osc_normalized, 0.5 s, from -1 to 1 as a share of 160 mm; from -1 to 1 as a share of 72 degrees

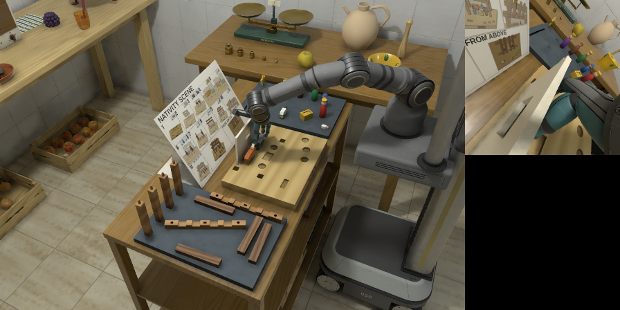R 519 213 79, 4 21 -98, -1 -98 -21, 66, tips 13 1 105, 18 79 106, 3 79 105. Base. Camera 35 1281 1052, 37 -65 -67, -89 -45 -5

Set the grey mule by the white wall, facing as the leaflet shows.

[-0.004, -0.003, -0.055, 0.000, 0.000, 0.000, -0.26, 0.000, 0.000, 0.000, 0.000, 0.000, 0.000, 0.000, 0.000, 0.000, 0.000, 0.000, 0.000]
